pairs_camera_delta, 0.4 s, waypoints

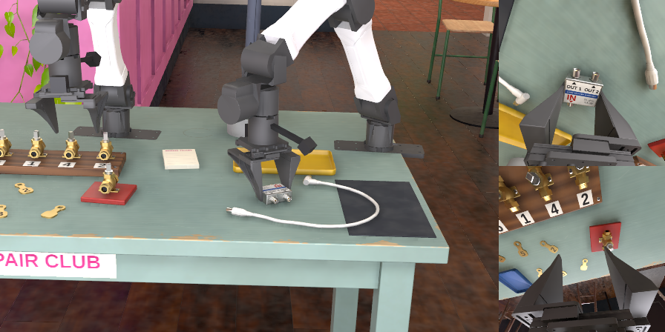R -323 -73 1559, 2 96 29, 100 0 -7, 75. L 46 50 1562, 0 94 33, -89 15 -44, 54. Camera 1390, 3 -94 -34

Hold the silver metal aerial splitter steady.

L: position x=+0 y=-2 z=+0 rotation rx=+0.3 ry=-9.8 rz=-3.8 grip=-10
